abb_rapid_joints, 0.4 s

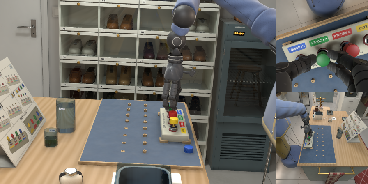R joints 128 40 -122 138 -65 14 111, 525 -184 98, -1 0 -100, 31 95 0, 21, tips 0 -23 176, 15 20 177, -15 21 178. Torso joints 637. Camera 563 1376 610, 6 -96 -29, -100 -8 4
MoveAbsJ [127.5,39.7,-122.5,137.9,-65.1,14.2,111.0], vmax, fine, tool0;
g_MoveTo 21.1;
Set_thumb [0.0,-22.8,176.4];
Set_index [15.2,20.4,176.9];
Set_middle [-15.2,21.2,178.1];
Set_torso [637.4];

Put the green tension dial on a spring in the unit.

MoveAbsJ [126.7,39.7,-121.6,138.2,-65.8,13.5,156.1], vmax, fine, tool0;
g_MoveTo 6.5;
Set_thumb [0.0,-5.0,169.8];
Set_index [15.2,7.7,172.5];
Set_middle [-15.2,4.2,172.3];
Set_torso [638.4];
